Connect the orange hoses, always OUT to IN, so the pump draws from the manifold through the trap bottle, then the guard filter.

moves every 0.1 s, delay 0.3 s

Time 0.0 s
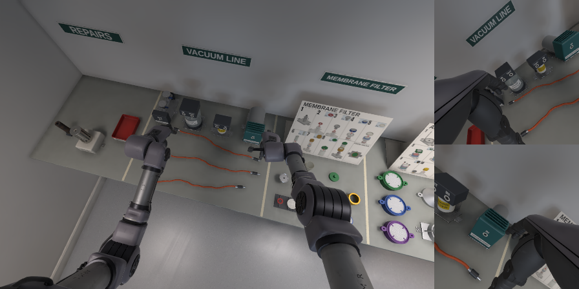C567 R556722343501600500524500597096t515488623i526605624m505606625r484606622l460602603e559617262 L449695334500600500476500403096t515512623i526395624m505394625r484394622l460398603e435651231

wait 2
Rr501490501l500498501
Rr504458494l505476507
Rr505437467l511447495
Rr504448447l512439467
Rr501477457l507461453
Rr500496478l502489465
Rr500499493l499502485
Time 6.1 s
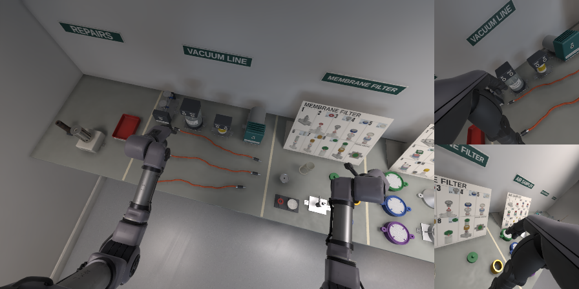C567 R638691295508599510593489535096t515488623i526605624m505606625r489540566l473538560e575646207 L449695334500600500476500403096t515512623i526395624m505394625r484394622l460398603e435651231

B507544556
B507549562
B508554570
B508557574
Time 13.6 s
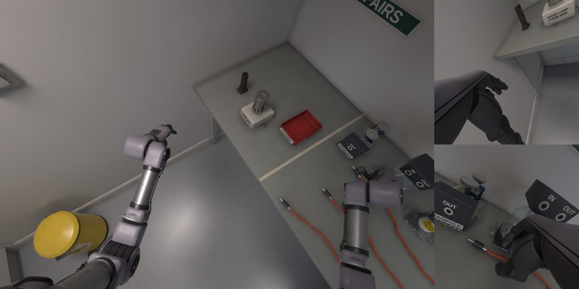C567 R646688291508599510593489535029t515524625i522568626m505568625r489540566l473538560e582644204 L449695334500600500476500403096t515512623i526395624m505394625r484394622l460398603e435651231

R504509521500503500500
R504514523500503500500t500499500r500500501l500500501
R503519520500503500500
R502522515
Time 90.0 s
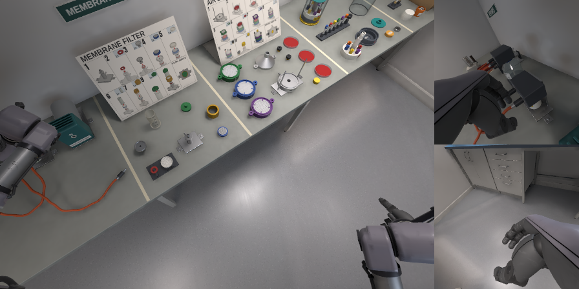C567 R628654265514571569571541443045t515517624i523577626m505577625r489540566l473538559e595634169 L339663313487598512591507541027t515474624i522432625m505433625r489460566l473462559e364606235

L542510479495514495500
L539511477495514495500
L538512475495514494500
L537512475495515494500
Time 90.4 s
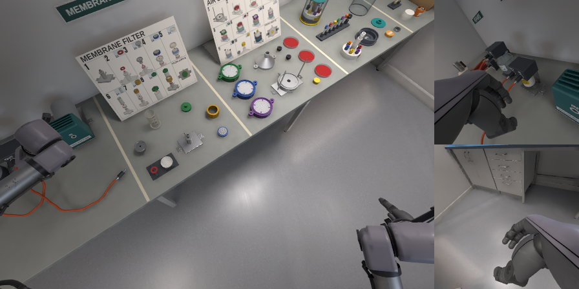C567 R628654265514571569571541443045t515517624i523577626m505577625r489540566l473538559e595634169 L358665306494599509598504521027t515474624i522432625m505433625r489460566l473462559e360599230

L534512477496516494500
L531513479497517494500
L526513484499517495500
L521514490501517496500
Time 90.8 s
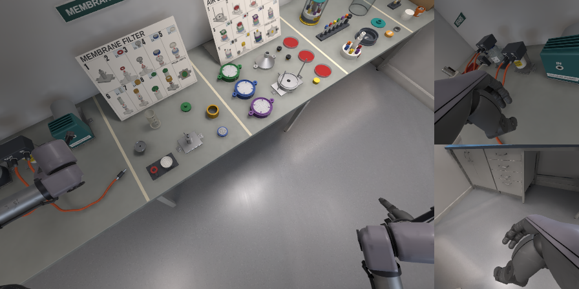C567 R628654265514571569571541443045t515517624i523577626m505577625r489540566l473538559e595634169 L375670295502600503600498499027t515474624i522432625m505433625r489460566l473462559e359597224

L515515494503517497500
L510516498504517499500
L507519501505516502500
L508522502505516503500
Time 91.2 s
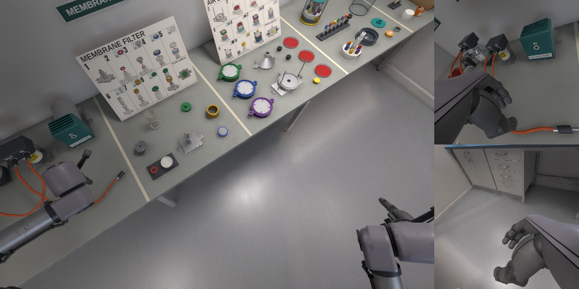C567 R628654265514571569571541443045t515517624i523577626m505577625r489540566l473538559e595634169 L385675288509600501596491473027t515474624i522432625m505433625r489460566l473462559e364606211

L508520502503513503500
L506516503502509504500
L506512502502506503500
L505509501501503501500
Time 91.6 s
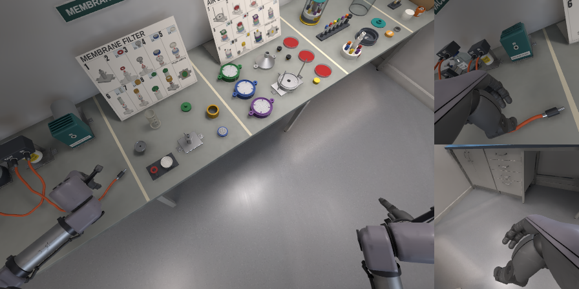C567 R628654265514571569571541443045t515517624i523577626m505577625r489540566l473538559e595634169 L389684289507600504587496450027t515474624i522432625m505433625r489460566l473462559e376621199

L501505501500502501500
hold
hold
hold
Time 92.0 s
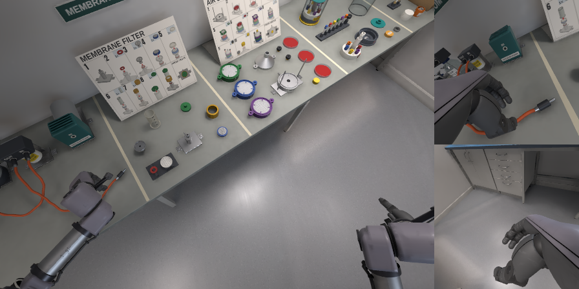C567 R628654265514571569571541443045t515517624i523577626m505577625r489540566l473538559e595634169 L391688290504600505583500444027t515474624i522432625m505433625r489460566l473462559e384627195

hold
L504502505
L509505512
L513509517501501500500
L514513519501502500500
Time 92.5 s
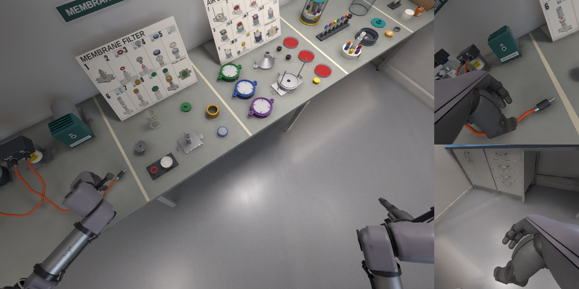C567 R628654265514571569571541443045t515517624i523577626m505577625r489540566l473538559e595634169 L391689290504600505582500443027t515474624i522432625m505433625r489460566l473462559e385629196

L512518517
L510521515500501499500
L507520509
L503515504
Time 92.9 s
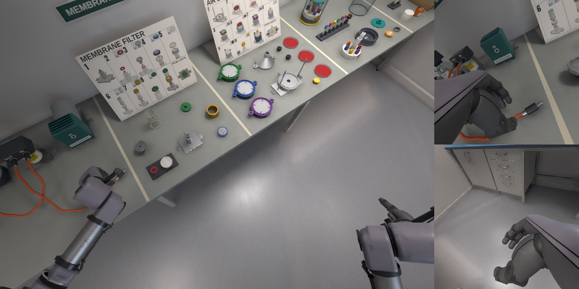C567 R628654265514571569571541443045t515517624i523577626m505577625r489540566l473538559e595634169 L396693297504600506581500442027t515474624i522432625m505433625r489460566l473462559e398639200

L501510501
L500506501
L500504500
hold
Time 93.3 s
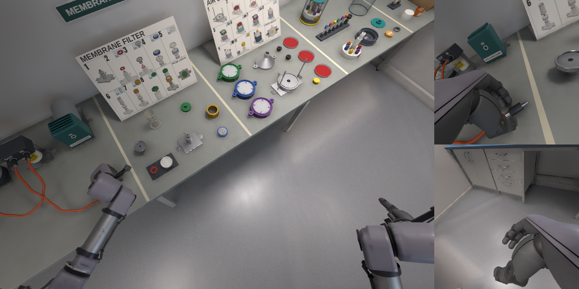C567 R628654265514571569571541443045t515517624i523577626m505577625r489540566l473538559e595634169 L399701301505600506581500441027t515474624i522432625m505433625r489460566l473462559e404643202

hold
Li500501500m500501500
L500501500500500500500t500497500i500504500m500504500
hold
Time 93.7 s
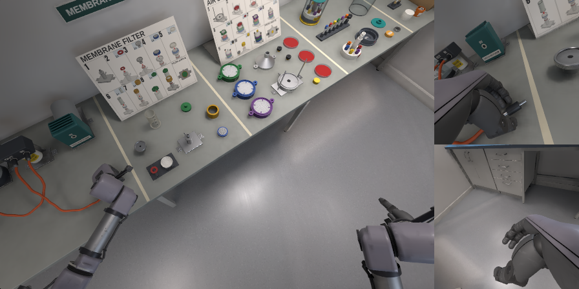C567 R628654265514571569571541443045t515517624i523577626m505577625r489540566l473538559e595634169 L399702301504600506581500441026t515474624i522433625m505433625r489460566l473462559e405643202

Li500504500m500504500
Lt500497500i500504500m500504500
Lt500497501i500504501m500504501
Li500504500
Lt500497501i499505500m500504501
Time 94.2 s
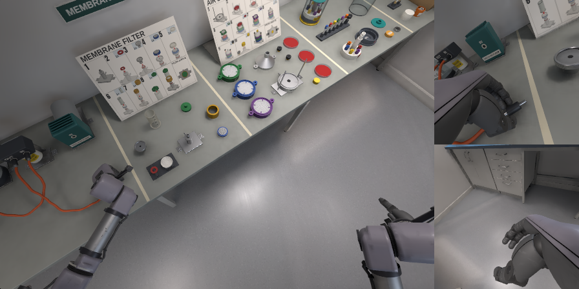C567 R628654265514571569571541443045t515517624i523577626m505577625r489540566l473538559e595634169 L398702301504600506581500441018t515471624i522437625m505438624r489460566l473462559e405643202

Lt500494500i499507500m500504501
Lt500499499i500501499m500505500
Lm500505500
Lt501486496i499509497m500504498r500500499l500500499
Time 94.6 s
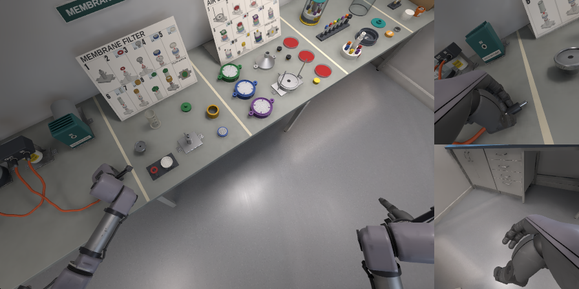C567 R628654265514571569571541443045t515517624i523577626m505577625r489540566l473538559e595634169 L398702301504600506581500441012t515469625i521441626m505443625r489460566l473462559e405643202

Lt503474491i499514496m500507496r500500497l500500497
Lt504466486i499518494m500511493
Lm500513493r500500497
L500500499r500500497l500500498
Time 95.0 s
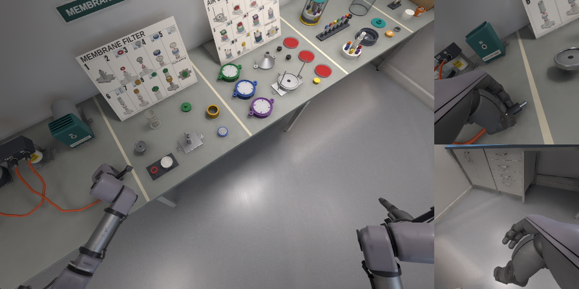C567 R628654265514571569571541443045t515517624i523577626m505577625r489540566l473538559e595634169 L398702301504600506581500441009t515468625i521442626m505445625r489460565l473462558e405643202

L500497499t504469487l500500498
L500490499r500500497l500500498
L500484500500499500500i498519493r500499497l500499498
L496483502500495498500
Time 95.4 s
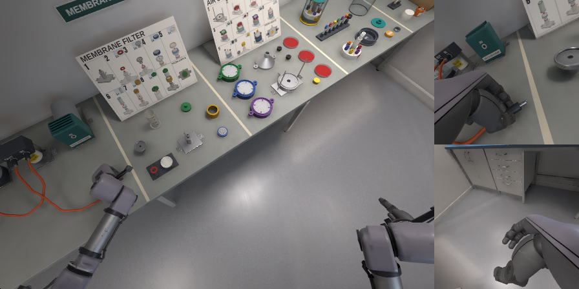C567 R628654265514571569571541443045t515517624i523577626m505577625r489540566l473538559e595634169 L398702301504600506581500441008t515466624i521442626m505444625r489460561l473462555e404643202

L492485504500489496500t504468486i498519492r500499498l500499498
L489485505500485495500
L488486505500484494500m500514493r500499498l500499498
L486488505499484494500
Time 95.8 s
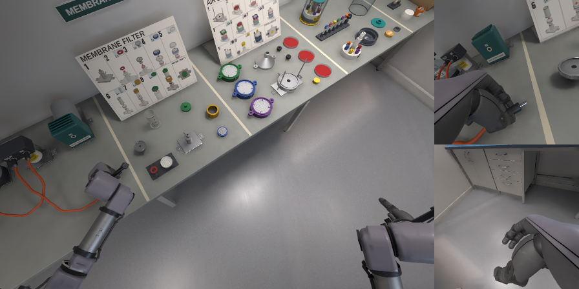C567 R628654265514571569571541443045t515517624i523577626m505577625r489540566l473538559e595634169 L397695301507600507585497448008t514466624i521442627m505444625r488459558l473461553e400641204

L485490504499484494500
L484492505500483494500
L484493505500483494500
L483494506499483494500
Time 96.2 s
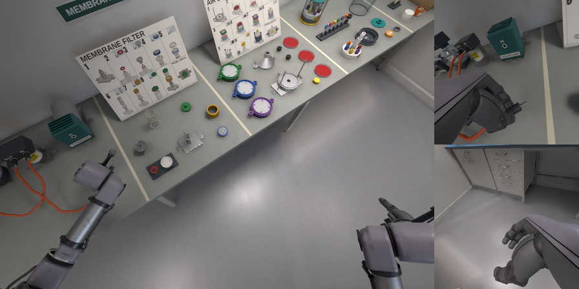C567 R628654265514571569571541443045t515517624i523577626m505577625r489540566l473538559e595634169 L391690303514599509595489470008t514466624i521442626m505444625r488458556l472460551e391637210

L482496506499484494500
L482497507500484494500
L483497507500483494500
L483498507500484494500
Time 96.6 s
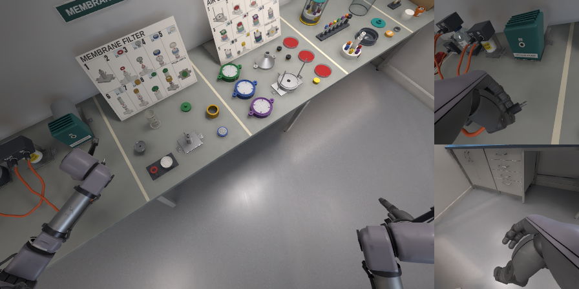C567 R628654265514571569571541443045t515517624i523577626m505577625r489540566l473538559e595634169 L384687306521597513598480495008t514466624i521442626m505444625r488458556l472460551e382630217

L482499508500484494500
L481499509499484494500
L482498510499483494500
L483498511500483494500
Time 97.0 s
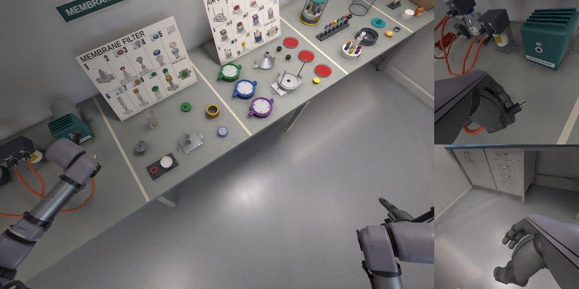C567 R628654265514571569571541443045t515517624i523577626m505577625r489540566l473538559e595634169 L377687309526595519594471520008t514466624i521442626m505444625r488458556l472460551e375623224

L483498511500485494500
L486498509500487495500
L490498507500490496500
L494499505500494498500
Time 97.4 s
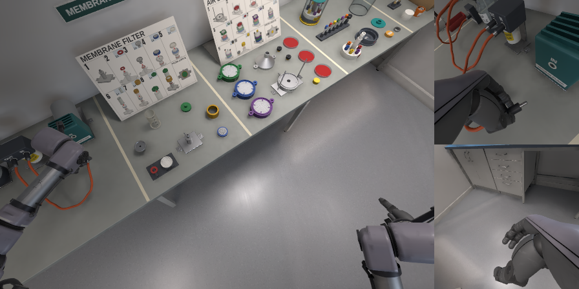C567 R628654265514571569571541443045t515517624i523577626m505577625r489540566l473538559e595634169 L369686314529592525583462542008t514466624i521442626m505444625r488458556l472460551e372618231

L496500503500497499500
L498500501500498500500
L499500501500499500500
hold
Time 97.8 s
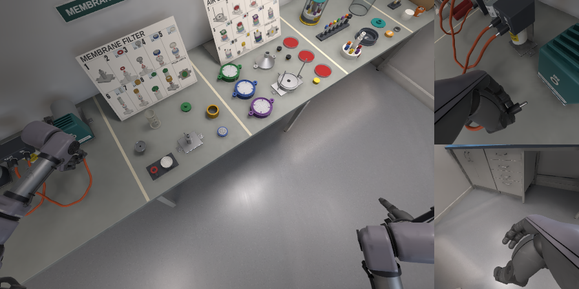C567 R628654265514571569571541443045t515517624i523577626m505577625r489540566l473538559e595634169 L366685317530591529576459550008t514466624i521442626m505444625r488458556l472460551e372617234

hold
hold
hold
hold
L489500514500497500500
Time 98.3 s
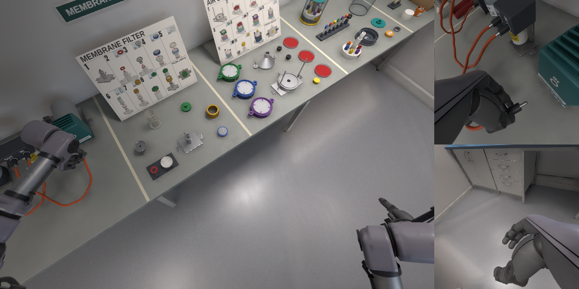C567 R628654265514571569571541443045t515517624i523577626m505577625r489540566l473538559e595634169 L366685317530591529576459551008t514466624i521442626m505444625r488458556l472460551e372618234

L479500527499494500500
L483499527
L489500518
L492501511
L494500508
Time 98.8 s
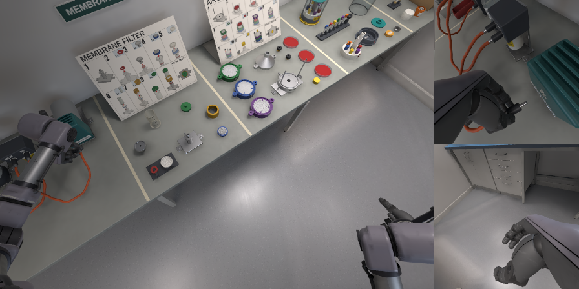C567 R628654265514571569571541443045t515517624i523577626m505577625r489540566l473538559e595634169 L360685325529591530573459555008t514466624i521442626m505444625r488458556l472460551e378622243

L496500507
L496500505
L497500504
L497500504
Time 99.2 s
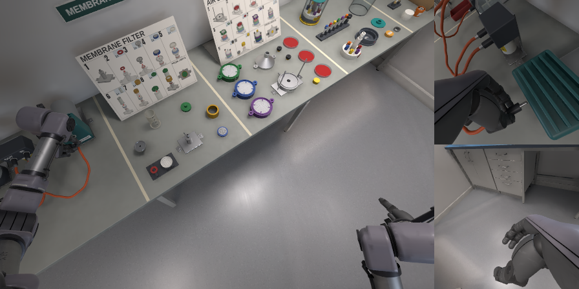C567 R628654265514571569571541443045t515517624i523577626m505577625r489540566l473538559e595634169 L357685329528591530573459555008t514466624i521442626m505444625r488458556l472460551e382623249

hold
hold
hold
L498498506501500500500
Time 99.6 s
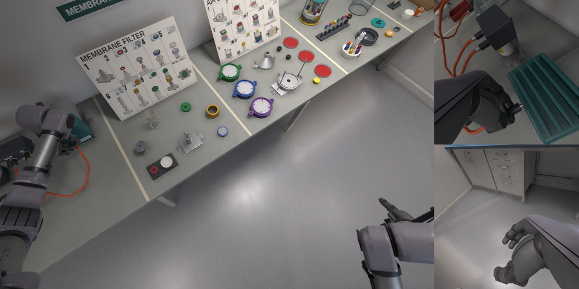C567 R628654265514571569571541443045t515517624i523577626m505577625r489540566l473538559e595634169 L356686331528591530573459555008t513466624i521443626m505444626r488458556l472460551e383624251

L497496510502500500500
L496495512506500495500
L494495513510501490500
L493495512512501487500
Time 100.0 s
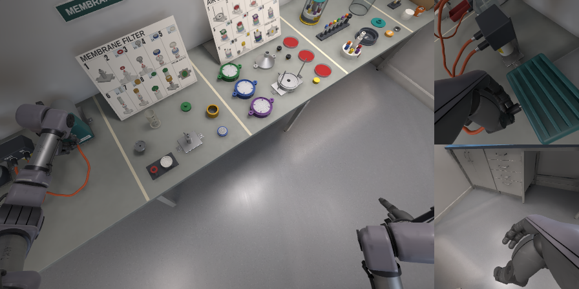C567 R628654264514571569571541443045t515517624i523577626m505577625r489540566l473538559e595634169 L356686332529591530573459555008t513466624i521442626m505444626r488458556l472460551e384623252

L494494514511501489500
L496492515504500499500
L498490517497500510500
L499489517493500516500
